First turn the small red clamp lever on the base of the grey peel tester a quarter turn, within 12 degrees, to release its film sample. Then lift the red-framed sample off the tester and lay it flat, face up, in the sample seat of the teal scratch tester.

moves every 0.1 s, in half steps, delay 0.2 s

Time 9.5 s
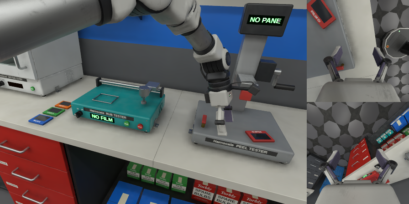C528 R620546240500600500454500589096e553467205 L563583370531593481448500415084e492490339

L529500518494464481500
L533502521494464481500
L540506524496464480500
L550510524498464480500
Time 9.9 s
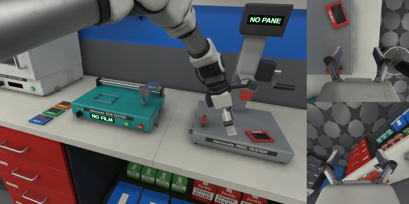C528 R620546240500600500454500589096e553467205 L569583373547587486472500404084e491490341

L562514523500464480500
L569520518500470482500
L570522511501478485500
L557520506502488491500
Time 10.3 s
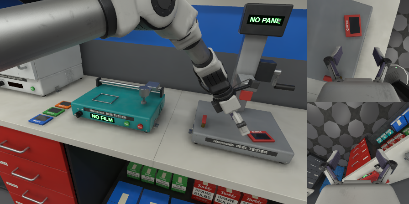C528 R620546240500600500454500589096e553467205 L580586378560580497496499400084e494496340

L541514501503494495500
L518504500
hold
L497496497
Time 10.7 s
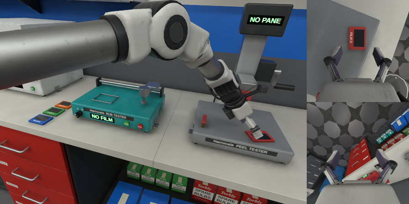C528 R620547240500600500454500589096e553467205 L591590380563577503505500400084e500508337

hold
L497500497500500498500
L497500497
hold
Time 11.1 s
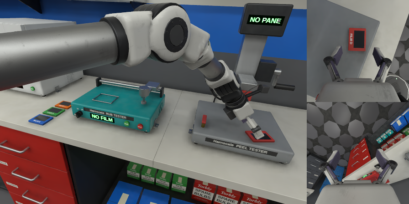C528 R620546240500600500454500589096e553467205 L592590380564577503505500400084e501509337

hold
L506510499
L516524501
L518530500
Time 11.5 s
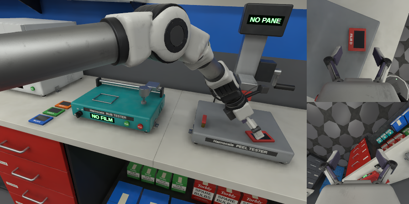C528 R620546240500600500454500589096e553467205 L592590380564576503505500400084e501509337

L514520499
L506510499
hold
L497498497
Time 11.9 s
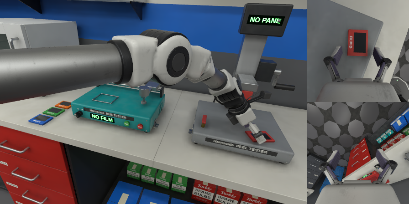C528 R620547240500600500454500589096e553467205 L596596381564577503504500400084e503520336

hold
hold
L495496495502500500466
hold
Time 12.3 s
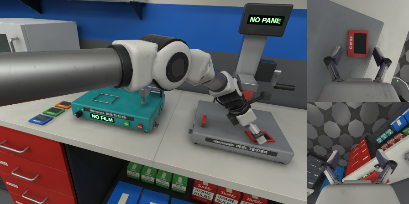C528 R620546240500600500454500589096e553467205 L596596381564577503505500400084e503522336

L495496495500500500500
hold
hold
hold
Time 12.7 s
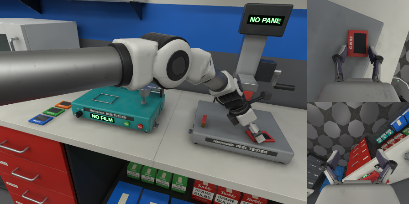C528 R620546240500600500454500589096e553467205 L596596381564577503505500400059e503521336

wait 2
L474488495500510500500
L451478492500520500500
L427466491500532500500
L412460488498540500500
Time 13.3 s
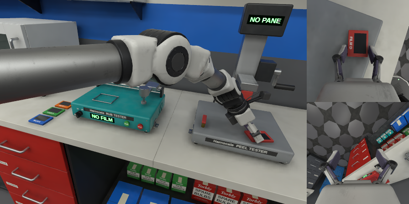C528 R620547240500600500454500589096e553467205 L594595381564577501500501400059e502520336

L403456488498548500500
L401458487498552500500
L403462488498552502500
L405464488498552502500
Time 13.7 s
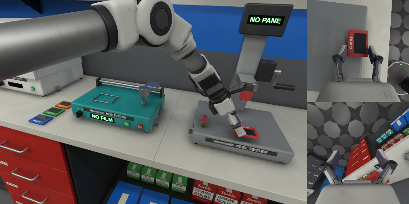C528 R620546240500600500454500589096e553467205 L577588379563576483473501404059e494504344

L407468487498552502500
L407468487498552502500
L408470489500552502500
L408470489500552500500
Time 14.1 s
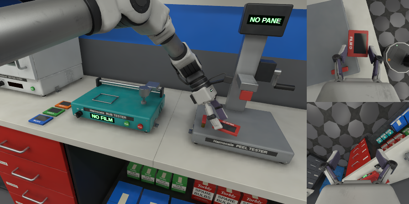C528 R620546240500600500454500589096e553467205 L558581377552576462441501419059e483496351

L410472489498552500500
L412474488498552502500
L414476492500552502500
L415478496500552502500
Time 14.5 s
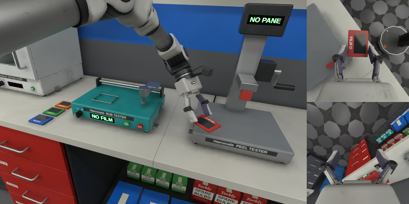C528 R620546240500600500454500589096e553467205 L540576376536576447417501445059e474493355

L416478500500552502500
L417480504498552502500
L420482509499552504500
L421486515501552504500
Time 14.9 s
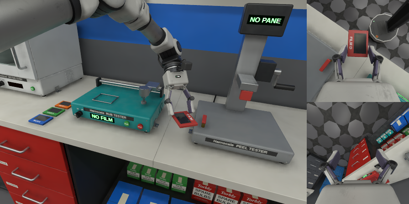C528 R620546240500600500454500589096e553467205 L523572376516577438403502477059e469491358

L424486518500552502500
L425488522500552502500
L426490528500552502500
L428490534500552502500
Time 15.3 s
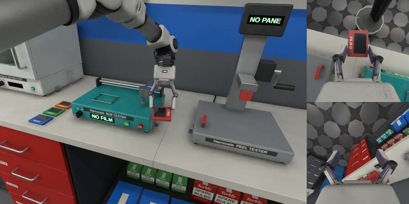C528 R620546240500600500454500589096e553467205 L508570380493577436401501512059e467492359

L430492538500552502500
L431494541500552502500
L432498547502552502500
L435498551502550502500
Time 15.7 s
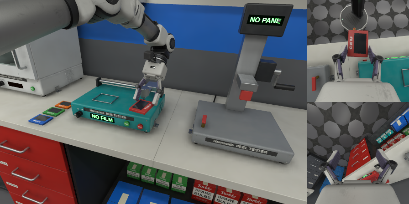C528 R620546240500600500454500589096e553467205 L494568388471577443411501546059e466494360

L438500554502550502500
L439500558502552502500
L441502560502552502500
L442502564502552502500
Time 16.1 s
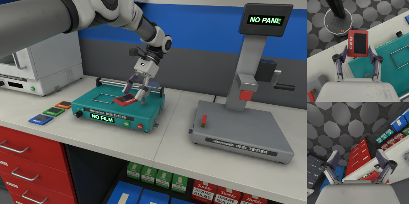C528 R620546240500600500454500589096e553467205 L482569399454577456433501574059e465497362

L443506566502552502500
L443508566502552502500
L445510565502552502500
L446512565502552502500
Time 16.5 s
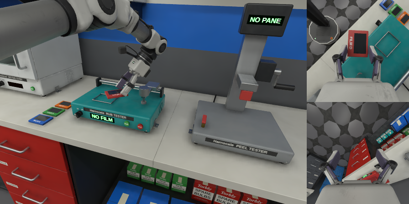C528 R620546240500600500454500589096e553467205 L470571413441577475462501593059e463499363

L446516565502552502500
L450520562502552502500
L456524554502546500500
L463528547502542500500
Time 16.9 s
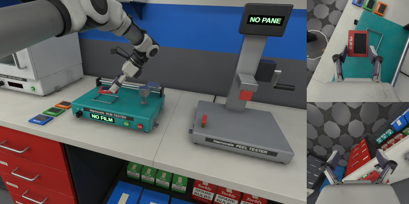C528 R620546240500600500454500589096e553467205 L460574426436577497497501600059e458500365

L470530533504534499500
L478532521502526500500
L488528511502518500500
L495520505502510500500
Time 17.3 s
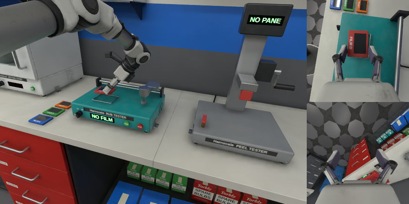C528 R620546240500600500454500589096e553468205 L453581435437577515523500597059e452500367

L498510498
L497502497500502500500
hold
hold
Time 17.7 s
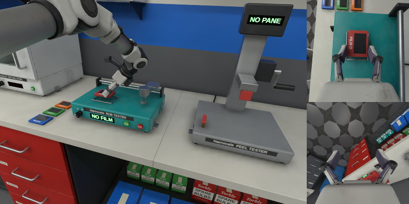C528 R620546240500600500454500589096e553468205 L452585437439577519530500596059e451502368

hold
L499500496
L501504494
L501508494
L501508494
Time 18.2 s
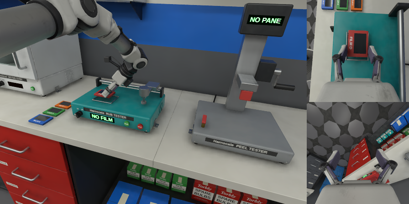C528 R620546240500600500454500589096e553468205 L452585437439577519530500595059e451502368

L501508494
L499506494
L499508496
L499508496
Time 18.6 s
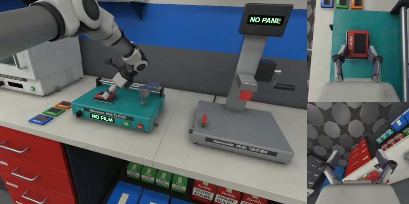C528 R620546240500600500454500589096e553468205 L453587437438577519530500595059e452503368

L499508496
L497506497
L497506497
L499496496
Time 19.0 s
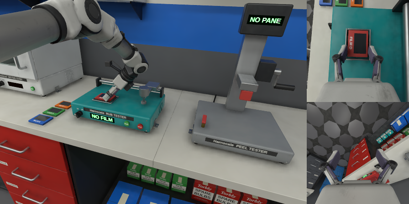C528 R620546240500600500454500589096e553468205 L453590437439577519530500595059e453505368

hold
L497496497
hold
hold
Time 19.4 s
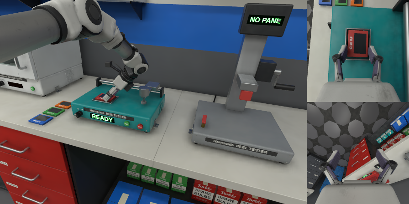C528 R620546240500600500454500589096e553468205 L453590437439577519530500595059e453505368

hold
L499498496500500500515
L499498496
hold
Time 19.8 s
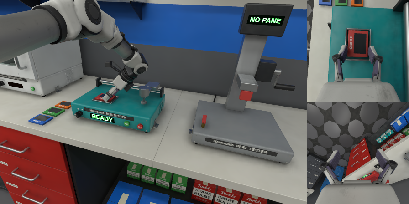C528 R620546240500600500454500589096e553468205 L453590437439577519530500595059e453505368

hold
L497494495502500500522
L497478495
L497456495
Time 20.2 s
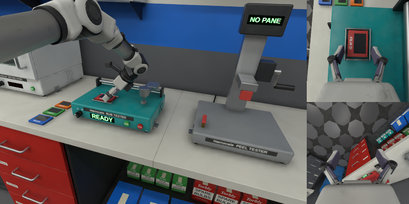C528 R620546240500600500454500589096e553468205 L453590437439577519530500595077e453505368

L499426496
L499402496
L497402495500500500500
L497418495
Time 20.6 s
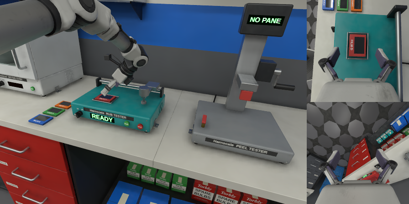C528 R620546240500600500454500589096e553468204 L453580437439577520530499595096e450500368

L497450497
L499476496
hold
hold
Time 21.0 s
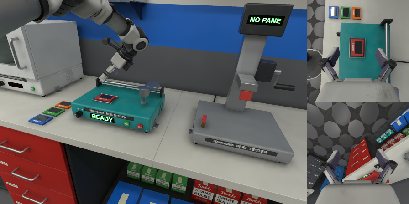C528 R620546240500600500454500589096e553468205 L453566436439577520531499595096e445491366

L497498497
hold
hold
hold
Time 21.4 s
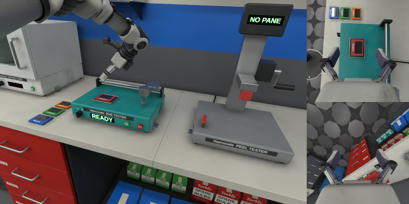C528 R620546240500600500454500589096e553468205 L453566437439577520530500595096e445491366

hold
hold
hold
hold
